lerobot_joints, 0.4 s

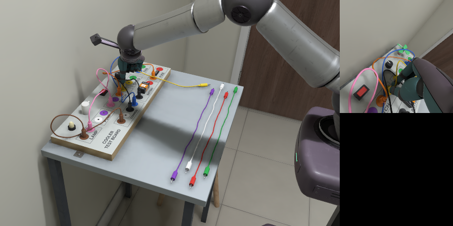R joints -6 58 -18 66 -28 43 95, 720 -131 889, 14 3 -99, 26 -97 1, 0, tips 15 38 125, 16 53 126, 6 43 66, -10 41 58, -21 40 53. Torso joints 670. Base. Camera 288 787 1534, 22 -76 -61, -94 -32 7
{"j1.pos": -6.5, "j2.pos": 57.7, "j3.pos": -17.8, "j4.pos": 66.0, "j5.pos": -28.0, "j6.pos": 42.9, "j7.pos": 95.3, "grip.pos": 0, "thumb_x.pos": 14.6, "thumb_y.pos": 37.9, "thumb_z.pos": 125.1, "index_x.pos": 16.4, "index_y.pos": 52.5, "index_z.pos": 125.9, "middle_x.pos": 6.4, "middle_y.pos": 43.5, "middle_z.pos": 65.9, "ring_x.pos": -9.6, "ring_y.pos": 40.8, "ring_z.pos": 57.9, "little_x.pos": -21.3, "little_y.pos": 39.9, "little_z.pos": 52.9, "t1.pos": 670.4, "forward.pos": 0.0, "left.pos": 0.0, "turn_left.pos": 0.0}

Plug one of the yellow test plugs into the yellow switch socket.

{"j1.pos": -6.6, "j2.pos": 60.0, "j3.pos": -18.1, "j4.pos": 65.7, "j5.pos": -28.0, "j6.pos": 41.6, "j7.pos": 96.3, "grip.pos": 0, "thumb_x.pos": 15.9, "thumb_y.pos": 52.3, "thumb_z.pos": 120.7, "index_x.pos": 18.6, "index_y.pos": 38.6, "index_z.pos": 121.2, "middle_x.pos": 6.4, "middle_y.pos": 44.5, "middle_z.pos": 62.8, "ring_x.pos": -10.6, "ring_y.pos": 42.1, "ring_z.pos": 56.3, "little_x.pos": -21.2, "little_y.pos": 40.6, "little_z.pos": 51.3, "t1.pos": 670.0, "forward.pos": -0.2, "left.pos": 0.1, "turn_left.pos": 0.0}
